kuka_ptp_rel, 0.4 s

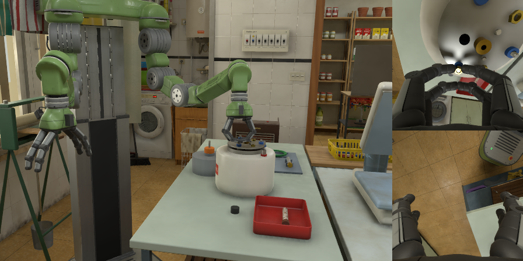R joints 23 2 67 48 68 -157 -67, 509 -379 208, 0 -1 -100, -38 92 -1, 126, tips 19 -86 139, 18 86 140, -18 86 139, -18 -86 139. L joints 5 16 42 59 134 139 -1, 613 212 190, 16 -11 -98, 58 81 0, 8, tips 18 13 130, 18 -11 130, -18 -6 130, -18 6 130. Torso joints 766. Base. Camera 1479 -675 503, -76 61 -21, 62 78 1

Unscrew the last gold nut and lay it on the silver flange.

R: PTP_REL {A1 -0.21, A2 0.51, A3 -0.50, A4 -0.16, A5 -0.27, A6 0.20, A7 -0.01}
L: PTP_REL {A1 -2.69, A2 2.21, A3 -6.30, A4 5.74, A5 -10.09, A6 0.66, A7 46.16}
L: GRIP(0.0)
L: SET_thumb({thumb_x 0.0, thumb_y -1.2, thumb_z 0.6})
SET_base({forward -0.3, left -0.1, turn_left -0.05})
